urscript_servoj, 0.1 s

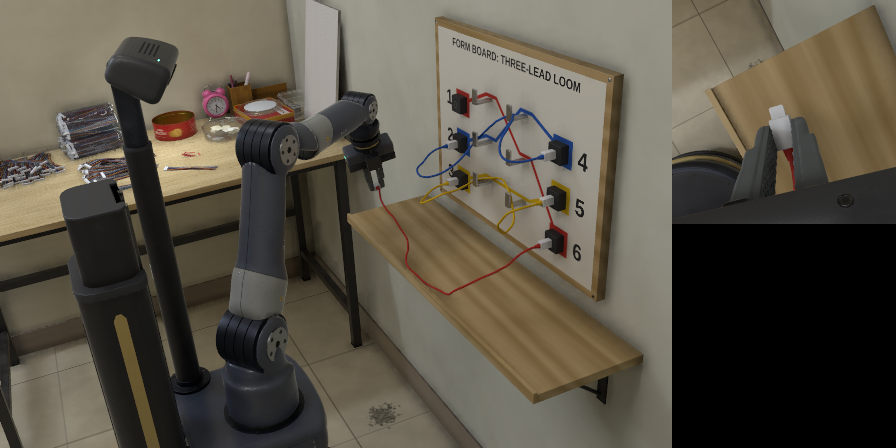R joints -37 25 66 3 71 -44, 481 326 101, 22 22 -95, 97 -19 18, 15. Torso joints 193. Base. Camera -173 -1193 844, 30 84 -45, 92 -38 -9
servoj([-0.6404, 0.4382, 1.1522, 0.0457, 1.2365, -0.7716])
rq_move(220)
set_torso([0.193])
set_base([0.000, 0.000, 0.0000])

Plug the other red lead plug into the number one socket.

servoj([-0.6958, 0.4247, 1.0926, -0.1391, 1.3107, -0.6280])
rq_move(255)
set_base([0.000, 0.000, -0.0001])
